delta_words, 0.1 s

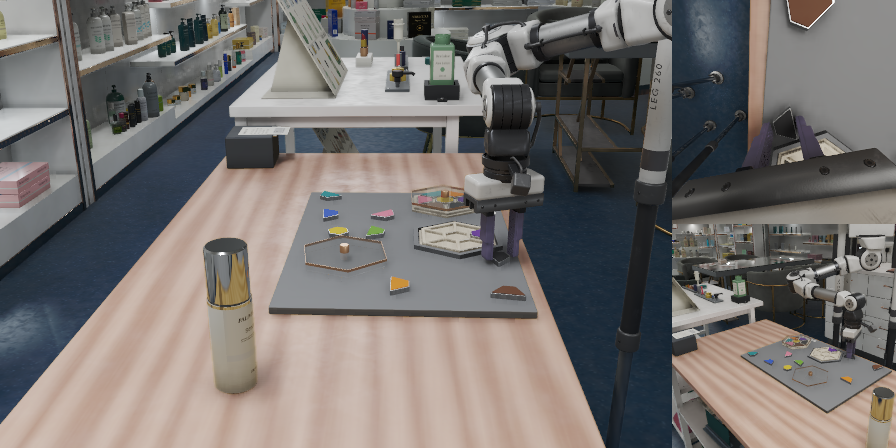R 245 449 1085, 0 100 0, -96 0 -28, 33. Base. Camera 479, -1 35 94, 100 2 0

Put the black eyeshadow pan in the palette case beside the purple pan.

R close 3 B500500500
